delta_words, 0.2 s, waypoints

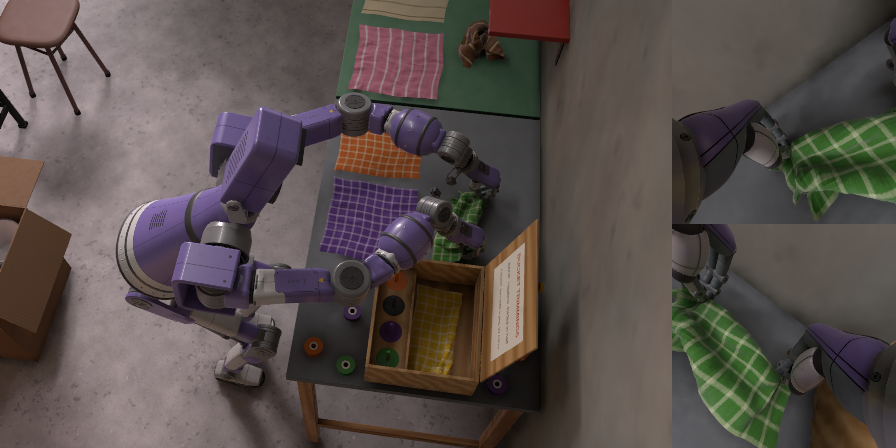R 337 1768 920, 0 100 -1, 99 0 -14, 0, tips 9 46 120, 22 48 125, 4 60 123, -12 48 121. L 397 1765 1084, 0 100 0, -99 0 13, 0, tips 17 -47 121, 19 -58 125, 4 -54 124, -12 -51 121. Base. Camera 2583, -1 87 49, 100 1 0

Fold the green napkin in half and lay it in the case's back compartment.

R right 0 tipaway 0t509523488i496480489m500495498 L down 1 tipaway 0t502477488i501520491m500506497r500500500 B500500500
